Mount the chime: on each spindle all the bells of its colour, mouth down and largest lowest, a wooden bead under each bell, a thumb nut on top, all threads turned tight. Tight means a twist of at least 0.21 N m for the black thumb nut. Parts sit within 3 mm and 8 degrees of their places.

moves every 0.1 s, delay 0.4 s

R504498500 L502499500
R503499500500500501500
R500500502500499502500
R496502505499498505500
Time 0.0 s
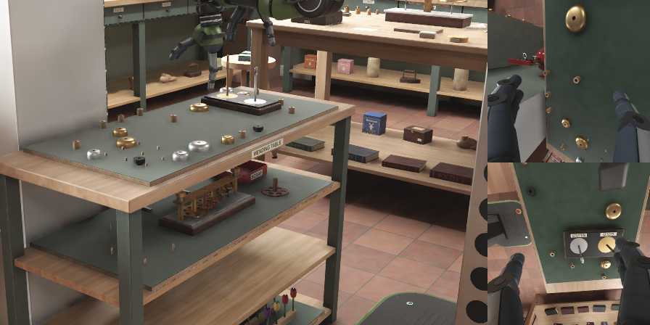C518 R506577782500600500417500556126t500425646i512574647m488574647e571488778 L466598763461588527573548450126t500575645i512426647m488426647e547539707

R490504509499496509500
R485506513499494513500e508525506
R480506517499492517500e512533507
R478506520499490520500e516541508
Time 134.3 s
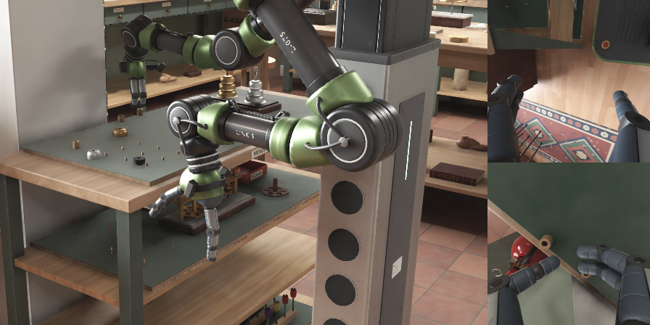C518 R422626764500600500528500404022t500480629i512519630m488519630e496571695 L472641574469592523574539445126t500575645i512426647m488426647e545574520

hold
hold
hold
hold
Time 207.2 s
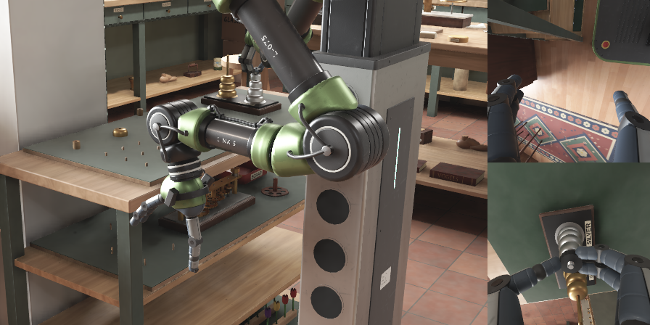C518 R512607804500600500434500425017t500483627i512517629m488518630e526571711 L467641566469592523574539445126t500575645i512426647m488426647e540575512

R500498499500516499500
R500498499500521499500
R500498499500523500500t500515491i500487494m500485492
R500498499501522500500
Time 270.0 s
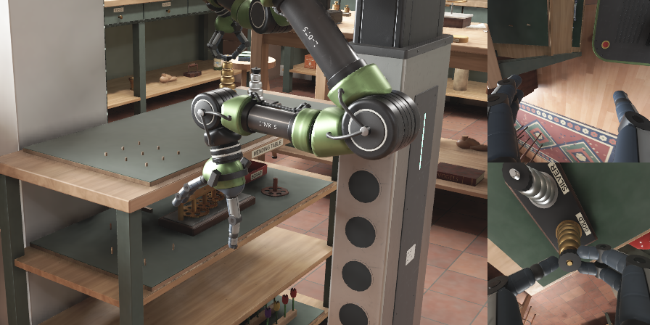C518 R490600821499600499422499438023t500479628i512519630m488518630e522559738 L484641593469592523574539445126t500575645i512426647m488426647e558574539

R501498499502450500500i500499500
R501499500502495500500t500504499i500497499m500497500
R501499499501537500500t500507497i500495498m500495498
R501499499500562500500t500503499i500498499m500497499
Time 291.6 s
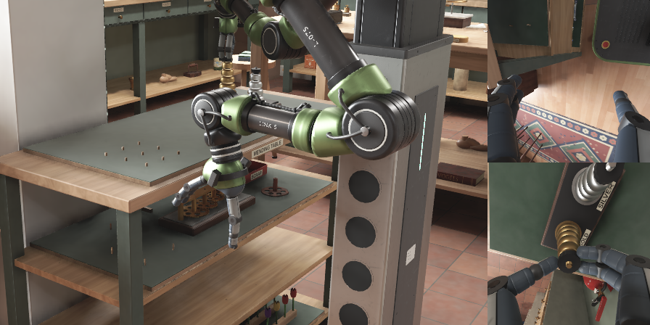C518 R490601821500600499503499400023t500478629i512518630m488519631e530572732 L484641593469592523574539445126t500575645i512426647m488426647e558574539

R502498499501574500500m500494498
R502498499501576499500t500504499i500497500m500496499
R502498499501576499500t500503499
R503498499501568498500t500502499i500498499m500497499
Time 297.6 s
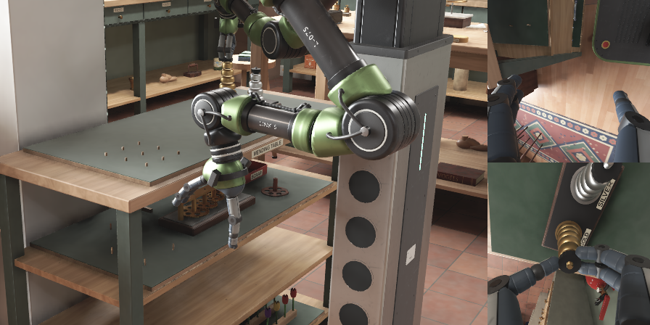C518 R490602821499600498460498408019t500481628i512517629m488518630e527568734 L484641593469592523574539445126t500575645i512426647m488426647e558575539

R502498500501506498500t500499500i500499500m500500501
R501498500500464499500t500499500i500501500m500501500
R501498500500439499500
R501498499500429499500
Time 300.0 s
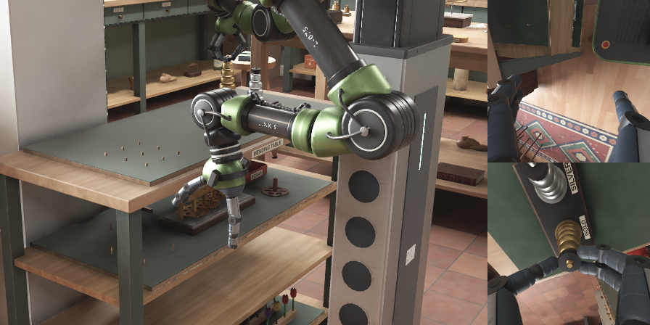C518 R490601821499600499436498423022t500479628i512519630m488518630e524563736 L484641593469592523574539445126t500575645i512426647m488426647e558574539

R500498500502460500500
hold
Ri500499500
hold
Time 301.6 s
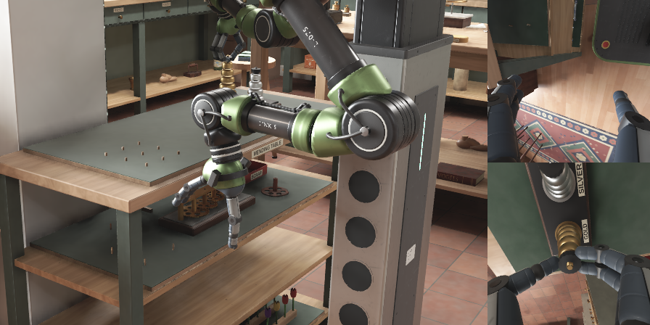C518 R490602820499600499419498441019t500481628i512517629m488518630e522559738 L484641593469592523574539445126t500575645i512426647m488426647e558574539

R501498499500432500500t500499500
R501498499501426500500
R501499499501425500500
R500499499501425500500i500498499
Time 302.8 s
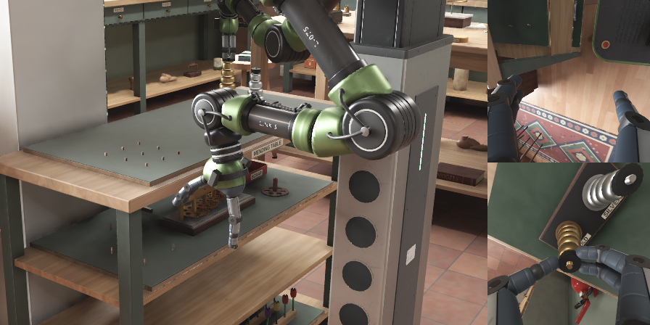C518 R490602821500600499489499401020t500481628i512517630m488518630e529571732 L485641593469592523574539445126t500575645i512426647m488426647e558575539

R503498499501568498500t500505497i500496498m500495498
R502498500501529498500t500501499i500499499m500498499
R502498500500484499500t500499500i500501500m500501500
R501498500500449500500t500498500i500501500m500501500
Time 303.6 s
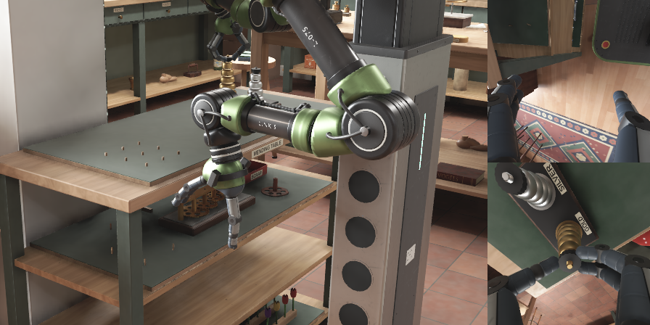C518 R490601821499600499416499446022t500479628i512518630m488518630e521557739 L484641593469592523574539445126t500575645i512426647m488426647e558574539

R500498500502429501500
R500498500502448501500t500501500
hold
hold
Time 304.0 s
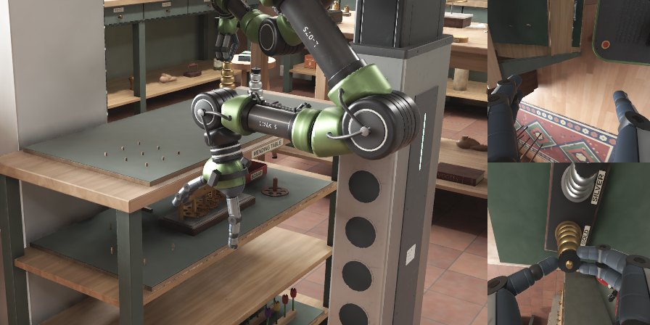C518 R490601820500600498484498401023t500479628i512518630m488519630e528570733 L484641593469592523574539445126t500575645i512426647m488426647e558574539

hold
hold
Rm500500499
Rt500506497i500495498m500495498
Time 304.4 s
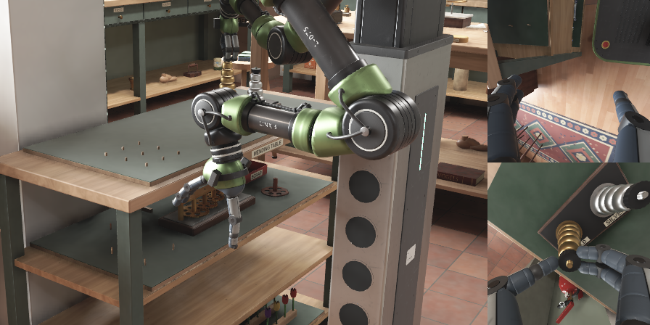C518 R490601821500600500528500404022t500479628i512518630m488519630e533573732 L485641593469592523574539445126t500575645i512426647m488426647e558574539

Rt500513493i500490495m500489495
Rt500518489i500486493m500485493
hold
R501498499500504500500i500486494m500486494
R501498499500511500500t500516490
R501498499501517500500
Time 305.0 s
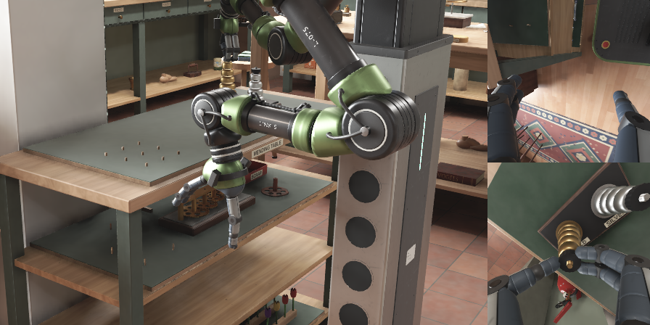C518 R489601821500600500529500404017t500482627i512516629m488517629e533573732 L484641593469592523574539445126t500575645i512426647m488426647e558574539

R501498499501521500500m500486493
R501498499501520500500
R501498499500516500500
R500498499500512500500
R500498499500509500500
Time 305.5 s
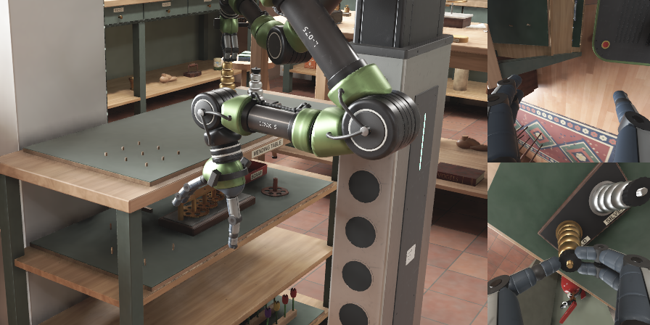C518 R490601821500600500517500401017t500482627i512516629m488517630e531573731 L484641593469592523574539445126t500575645i512426647m488426647e558574539

R500498499501508500500
R500498499501508500500
R500498499501508500500
R500498499500508500500
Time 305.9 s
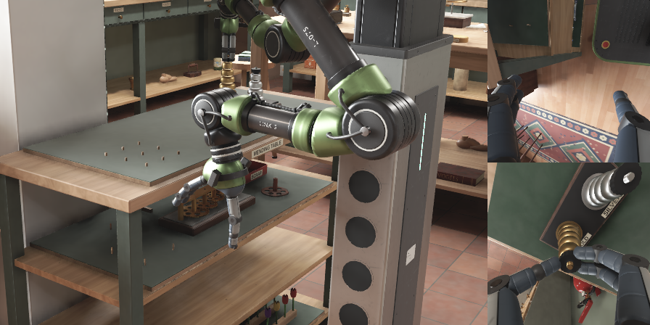C518 R490601821500600500499500400017t500482627i512514629m488517630e530572732 L485641593469592523574539445126t500575645i512426647m488426647e558574539

R500498499500508500500t500515491i500489494
R500498499500508500500
R500498499500508500500
R500498500500508500500
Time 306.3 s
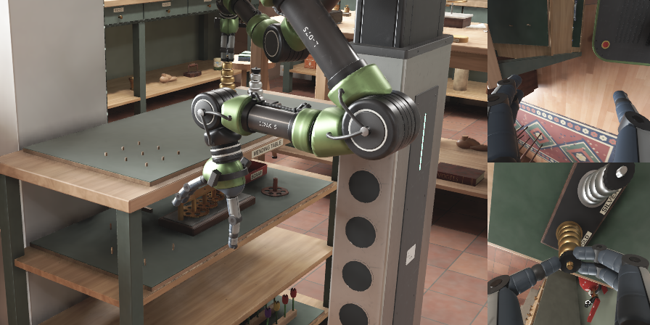C518 R490601821500600500491500400016t500482627i512514629m488517630e530572732 L484641593469592523574539445126t500575645i512426647m488426647e558574539

R500498500500511499500
R500498499500515499500
R500499499501520500500
R500498500501522500500
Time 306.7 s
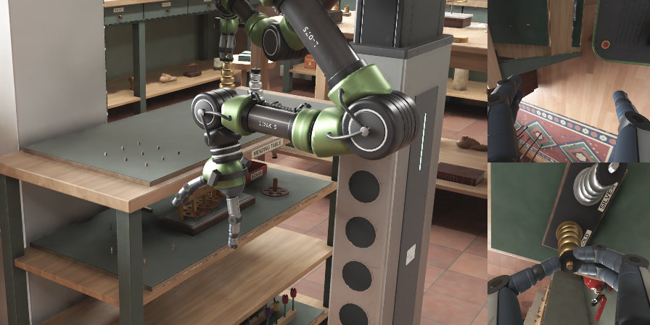C518 R490601821499600500482500402016t500482627i512514629m488517630e529571732 L484641593469592523574539445126t500575645i512426647m488426647e558574539

R500498500500523500500
R500498500500523500500
R500498500500521500500
R500498500500517500500
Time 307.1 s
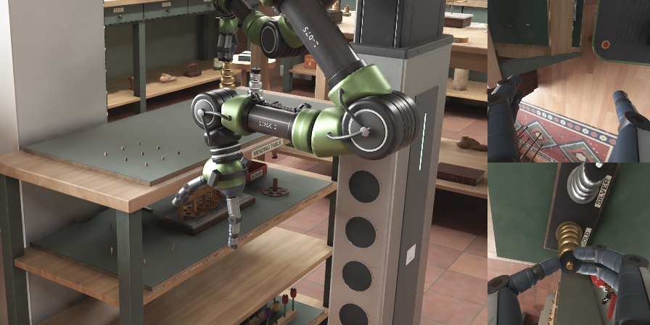C518 R490601821500600500466500406016t500482627i512514629m488517630e527569733 L484641593469592523574539445126t500575645i512426647m488426647e558575539

R501498500500512499500
R501498500500510499500
R501498500500509500500
R501498500501508500500
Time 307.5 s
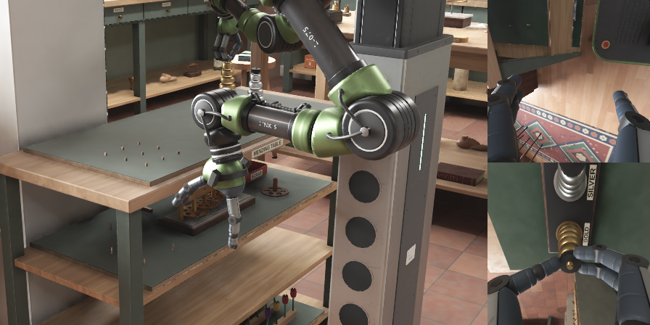C518 R490601820499600500445500417016t500482627i512514629m488518630e525565735 L484641593469592523574539445126t500575645i512426647m488426647e558575539

R501498500500508500500
R500498500500508500500
R500498500500508500500t500514492i500490494m500485492
R501498500500508500500
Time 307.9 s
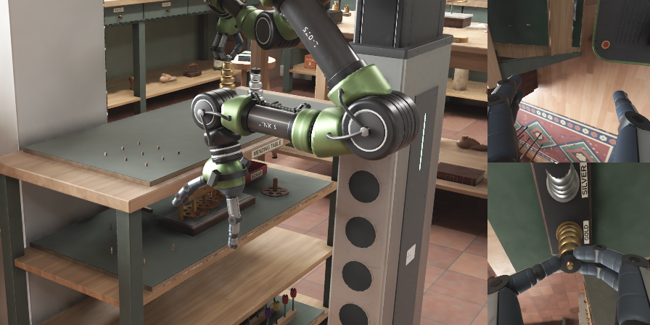C518 R490601820500600500436500423016t500482627i512514629m488518630e524564736 L484641593469592523574539445126t500575645i512426647m488426647e558575539

R501498501500508500500
R501498501500509500500
R501498501500509500500
R501498500500508500500
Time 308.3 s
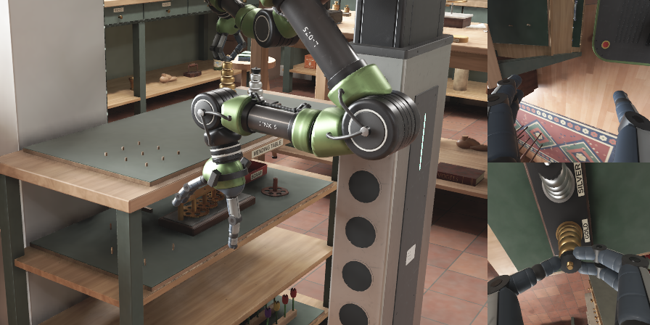C518 R490601820500600500429500429016t500482627i512514629m488518630e523562736 L484641593469592523574539445126t500575645i512426647m488426647e558574539

R501498501500508500500
R501498501500508500500
R501498501500509500500
R501498501500508500500
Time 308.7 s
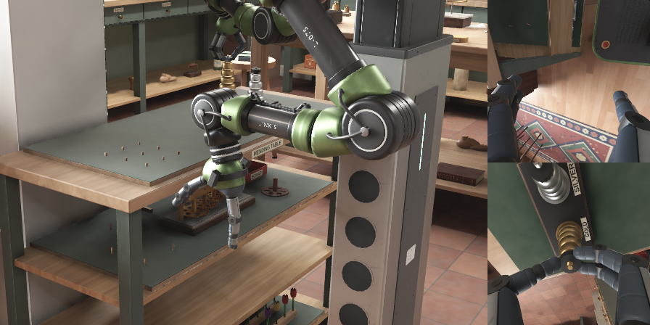C518 R490601820500600500423500436016t500482627i512514629m488518630e522560737 L484641593469592523574539445126t500575645i512426647m488426647e558574539

R501498500500511500500
R501498500500515500500
R502498500500520500500
R502498501500523499500
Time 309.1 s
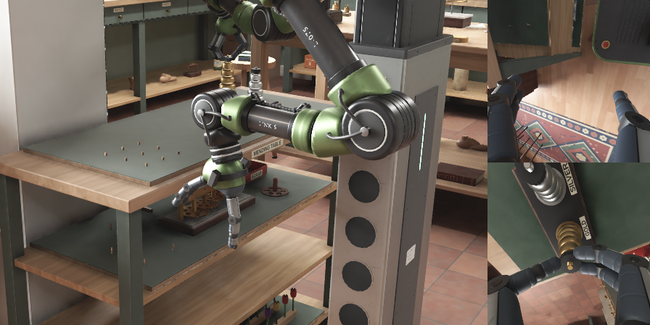C518 R490601820500600500418500443016t500482627i512514629m488518630e522559738 L484641593469592523574539445126t500575645i512426647m488426647e558574539

R502498501500524499500
R502498501500524500500
R502498501500520500500
hold
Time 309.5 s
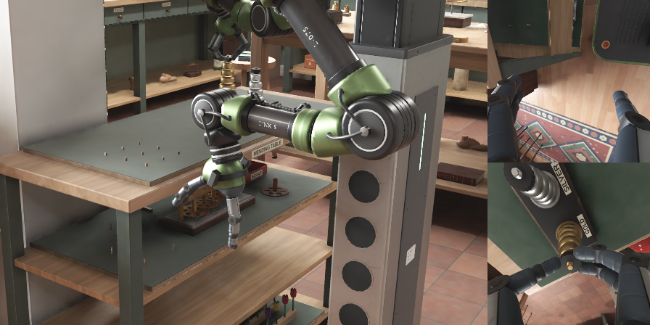C518 R490601820499600500410500457016t500482627i512514629m488518630e520554740 L484641593469592523574539445126t500575645i512426647m488426647e558574539

hold
R503498501500503500500
hold
hold
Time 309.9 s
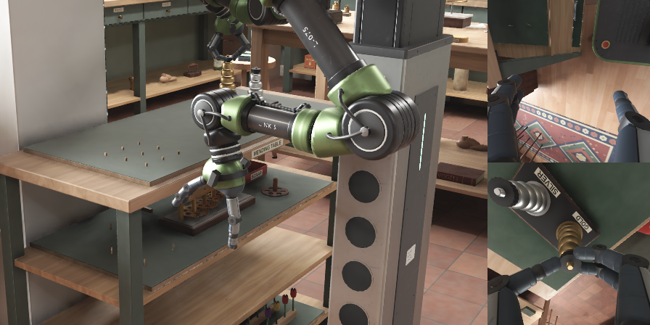C518 R490601820500600500402500479016t500482627i512514629m488517630e519548743 L484641593469592523574539445126t500575645i512426647m488426647e558574539

hold
R501499499500500500500
hold
hold
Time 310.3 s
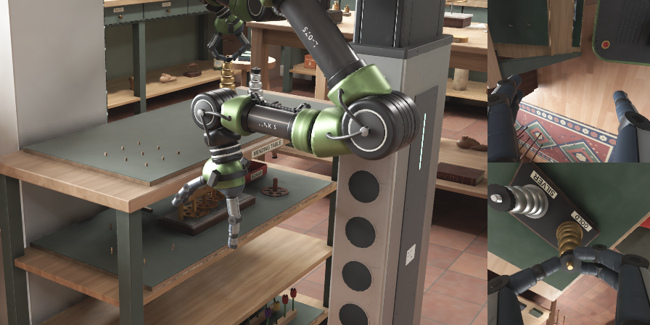C518 R490601820500600500402500482016t500482627i512514629m488518630e519547744 L484641593469592523574539445126t500575645i512426647m488426647e558574539

hold
R501499499500500500500
hold
hold
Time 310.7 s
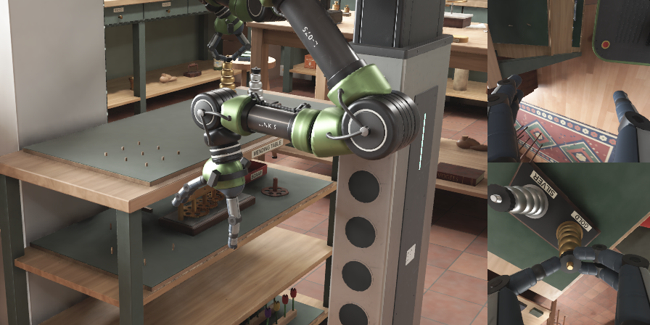C518 R490601820500600501402500482016t500482627i512514629m488518630e519548743 L484641593469592523574539445126t500575645i512426647m488426647e558574539

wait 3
Rt500514493m500484491
hold
hold
R501499500t500510496i500493497m500489495
R502498501t500502499i500498499m500497499
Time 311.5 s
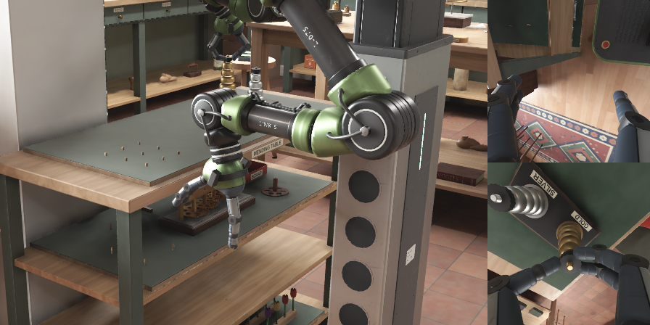C518 R490601820500600501402500482016t500482627i512514629m488517629e519548743 L484641593469592523574539445126t500575645i512426647m488426647e558574539

R502498501500499500500t500499500i500501500m500501500
R502499501500496501500t500499500i500501500m500501500
R502499501499480501500t500499499
R501499501499462501500
R501499500500447500500i500499499
R501499500501442499500
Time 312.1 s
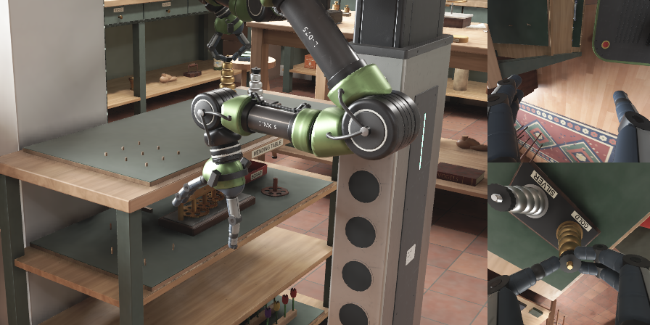C518 R490601820500600501402501481020t500480628i512516630m488519630e519548743 L484641593469592523574539445126t500575645i512426647m488426647e558574539

R502499499501456499500
Rt500501500i500497498
hold
Ri500496498
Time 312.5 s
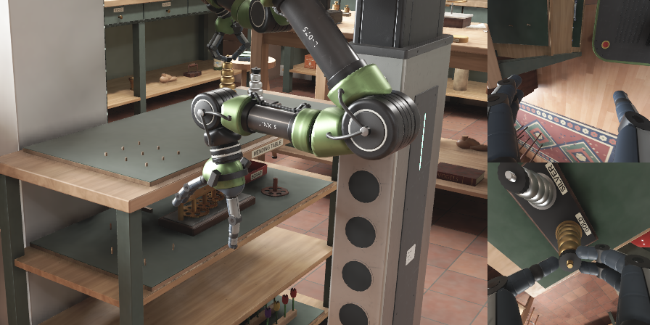C518 R490601821499600499418499443022t500479627i512518630m488519630e522560738 L484641593469592523574539445126t500575645i512426647m488426647e558574539

R501499499
Rm500499499
Ri500496498
hold
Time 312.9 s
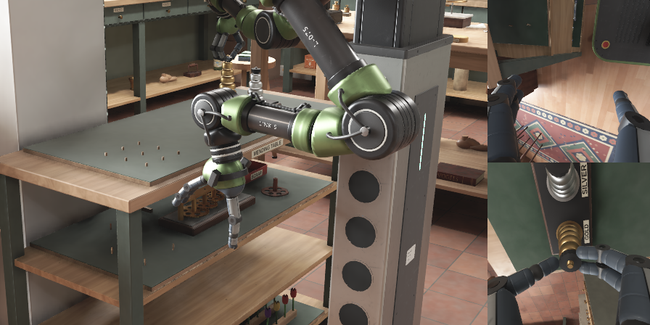C518 R490601821500600500438500422022t500480627i512518629m488520630e524564735 L484641593469592523574539445126t500575645i512426647m488426647e558574539

Ri500496498
hold
Rt500502500i500497499m500498499
Rt500509496i500493497m500492497
Rt500516491i500488494m500487494
Ri500488494
R500498499500501500500t500511495i500490496m500489496
R500498499500507500500t500510495
R500498499500514500500
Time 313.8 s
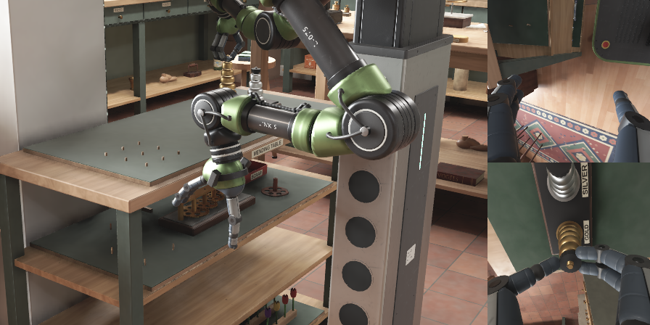C518 R490601821500600500438500422018t500482627i512516629m488519629e524564735 L484641593469592523574539445126t500575645i512426647m488426647e558574539

R500499499500519500500t500511494i500489495m500489495
R500499499501521500500t500512493m500488494
R500498500501521500500t500514492i500488495m500486494
R500498500500522500500t500515491i500487494m500485493
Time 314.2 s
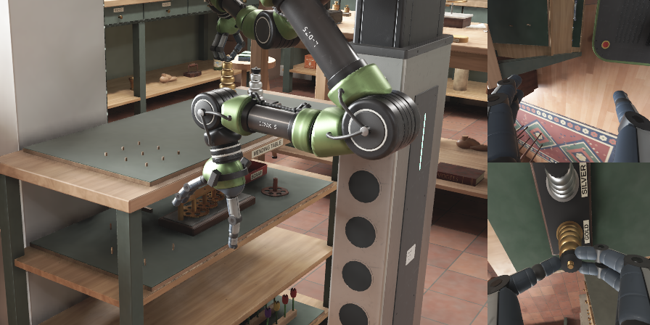C518 R490601821500600500433500426018t500482627i512516629m488519630e523563736 L484641593469592523574539445126t500575645i512426647m488426647e558574539

R500498500500522500500
R500498501500521500500
R500498501500517500500i500489494
R500499499500499500500
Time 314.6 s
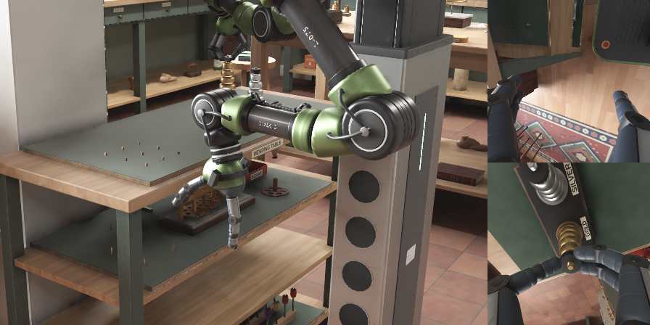C518 R490601820500600500418500443016t500483627i512514629m488518630e522559738 L484641593469592523574539445126t500575645i512426647m488426647e558574539

hold
hold
hold
hold
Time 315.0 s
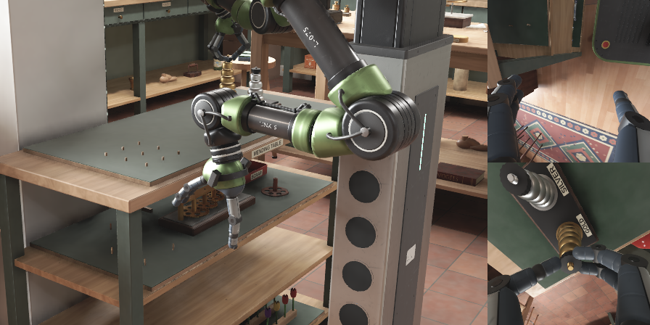C518 R490601820500600500410500457016t500483627i512513629m488518630e520555740 L484641593469592523574539445126t500575645i512426647m488426647e558575539

R500499500
hold
Rt500507496i500495497m500492497
R500499502t500499500i500499500m500499500
